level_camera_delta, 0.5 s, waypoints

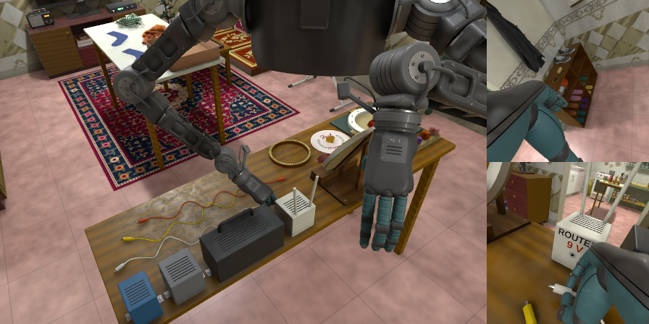R 38 867 831, 26 93 25, 69 0 -73, 1, tips 18 33 106, 19 54 108, 7 44 63, -10 42 56. L 178 427 376, 0 100 0, 26 0 96, 96, tips 15 12 123, 21 -106 124, 4 -106 125, -13 -107 122. Base. Camera 891, -4 64 77, 100 6 0

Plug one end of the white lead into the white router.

R500484508500544501499t500503498i502492495m500501499r500500500 L500500500 B500500500
